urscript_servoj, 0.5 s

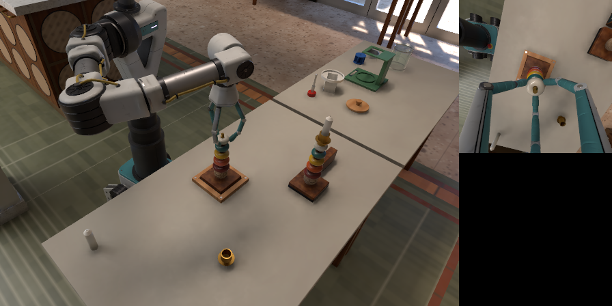R joints 103 44 -86 104 -83 97 -99, 497 -129 201, 0 0 -100, 94 -35 0, 37, tips 0 -26 199, 22 13 199, -19 11 199. Torso joints 261. Base. Camera 912 -789 864, -37 63 -68, 84 54 5
servoj([1.8034, 0.7745, -1.4979, 1.8224, -1.4561, 1.7003, -1.7248])
rq_move(202)
set_thumb([0.000, -0.026, 0.199])
set_index([0.022, 0.013, 0.199])
set_middle([-0.019, 0.011, 0.199])
set_torso([0.261])
set_base([0.000, 0.000, 0.0000])

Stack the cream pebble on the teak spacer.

servoj([1.8357, 0.8149, -1.4730, 1.7985, -1.4266, 1.7475, -1.8099])
rq_move(192)
set_thumb([0.000, -0.030, 0.199])
set_index([0.025, 0.015, 0.199])
set_middle([-0.023, 0.013, 0.199])
set_base([0.000, 0.000, 0.0002])
